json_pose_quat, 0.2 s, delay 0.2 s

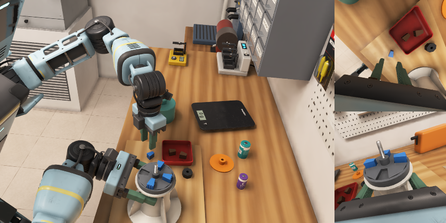R 596 75 101, 96 3 -26, 3 -100 -1, 79. L 527 251 85, 0 0 -100, 77 -64 0, 34. Base. Camera 703 -403 729, -15 78 -61, 97 23 5
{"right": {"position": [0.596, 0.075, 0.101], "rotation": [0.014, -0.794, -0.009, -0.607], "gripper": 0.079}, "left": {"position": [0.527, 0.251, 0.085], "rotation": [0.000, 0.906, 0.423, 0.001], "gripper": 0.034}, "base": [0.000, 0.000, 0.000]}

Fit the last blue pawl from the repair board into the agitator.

{"right": {"rotation": [0.012, -0.794, -0.010, -0.608], "gripper": 0.070}, "left": {"position": [0.527, 0.250, 0.071]}}
